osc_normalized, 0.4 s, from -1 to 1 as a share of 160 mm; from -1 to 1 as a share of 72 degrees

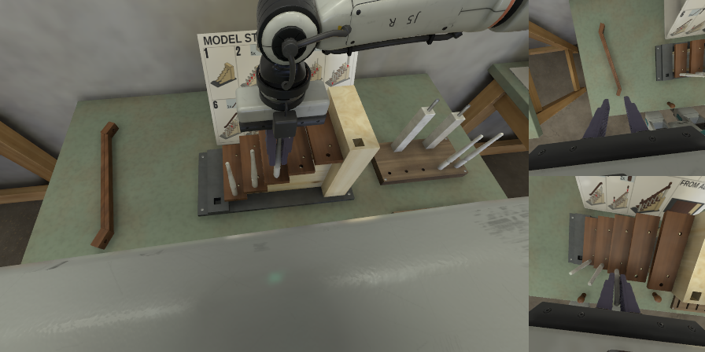R 384 -70 933, 0 -1 -100, -3 -100 1, 12. L 390 380 1078, 1 0 -100, 0 -100 0, 35. Base. Head -8 62. Camera 134 -9 1335, 47 -6 -88, -14 -99 0

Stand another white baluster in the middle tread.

[-0.001, -0.008, -0.016, 0.000, 0.000, 0.000, 1.00, 0.000, 0.000, 0.000, 0.000, 0.000, 0.000, 0.46, 0.000, 0.000, 0.000, 0.000, 0.000]
